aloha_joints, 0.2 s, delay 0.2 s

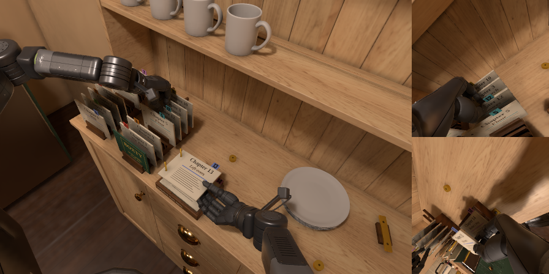R joints 112 33 -145 93 -162 -38 53, 476 -44 97, -11 99 7, 12 8 -99, 1, tips 15 36 124, 21 51 125, 4 51 124, -12 49 122, -28 49 110. L joints 98 54 -90 110 56 -76 69, 538 242 154, 9 1 -100, -98 -16 -9, 0, tips 15 -40 124, 16 -54 126, 7 -44 67, -10 -40 60, -21 -39 54. Torso joints 303. Base. Camera 219 -300 726, 45 47 -76, 75 -66 3
[1.705, 0.938, -1.577, 1.913, 0.972, -1.325, 1.208, 0.00, 0.015, -0.040, 0.124, 0.016, -0.054, 0.126, 0.007, -0.044, 0.067, -0.010, -0.040, 0.060, -0.021, -0.039, 0.054, 1.956, 0.577, -2.524, 1.619, -2.825, -0.668, 0.931, 0.01, 0.015, 0.036, 0.124, 0.021, 0.051, 0.125, 0.004, 0.051, 0.124, -0.012, 0.049, 0.122, -0.028, 0.049, 0.110, 0.303, 0.000, 0.000, 0.000]

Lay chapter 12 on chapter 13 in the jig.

[1.704, 0.939, -1.578, 1.913, 0.971, -1.325, 1.208, 0.00, 0.017, -0.053, 0.119, 0.019, -0.039, 0.120, 0.007, -0.044, 0.064, -0.010, -0.041, 0.057, -0.021, -0.039, 0.052, 1.910, 0.585, -2.508, 1.610, -2.838, -0.639, 0.907, 0.00, 0.015, 0.035, 0.124, 0.021, 0.052, 0.125, 0.004, 0.053, 0.124, -0.013, 0.050, 0.122, -0.028, 0.050, 0.110, 0.303, 0.000, 0.000, 0.000]
